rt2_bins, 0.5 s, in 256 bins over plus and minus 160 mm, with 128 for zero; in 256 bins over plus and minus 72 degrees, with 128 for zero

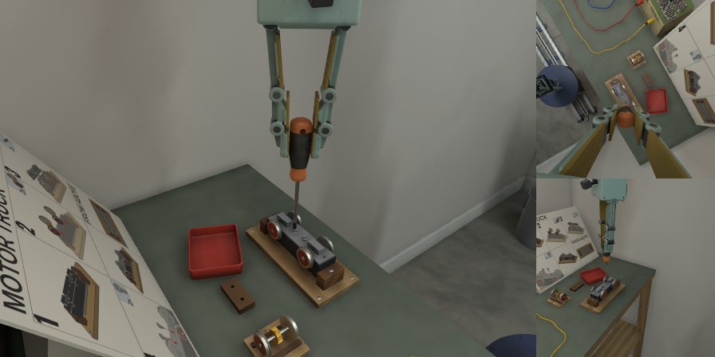R 656 -442 233, 1 1 -100, 79 -62 0, 32. Camera 976 -64 477, -48 -69 -54, -82 57 0

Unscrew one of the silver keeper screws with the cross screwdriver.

0 128 128 123 128 128 81 223
